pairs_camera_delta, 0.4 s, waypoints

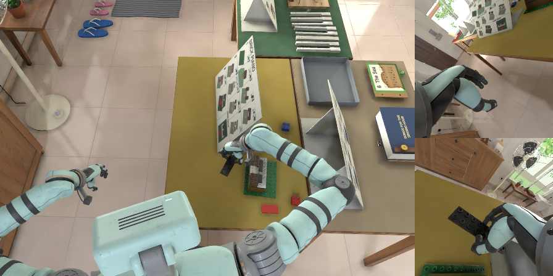R 88 85 1246, -1 67 74, -85 -40 35, 17, tips 14 16 91, 15 55 92, 5 37 57. L -371 151 1140, 0 51 86, -40 79 -47, 39, tips 12 -13 104, 18 -65 105, 3 -65 105. Base. Camera 2014, 0 -52 -86

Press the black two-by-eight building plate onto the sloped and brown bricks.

R: position x=+82 y=+15 z=+8 rotation rx=-2.7 ry=-10.4 rz=-16.6 grip=-2 thumb thumb_x=+0 thumb_y=+1 thumb_z=-1 index index_x=+0 index_y=-2 index_z=-1 middle middle_x=+0 middle_y=+0 middle_z=+1 | L: position x=+0 y=+0 z=+0 grip=+1 thumb thumb_x=+0 thumb_y=+0 thumb_z=+0 index index_x=+0 index_y=-1 index_z=+0 middle middle_x=+0 middle_y=-1 middle_z=+0 | base forward=+0 left=-1 turn_left=+0.0
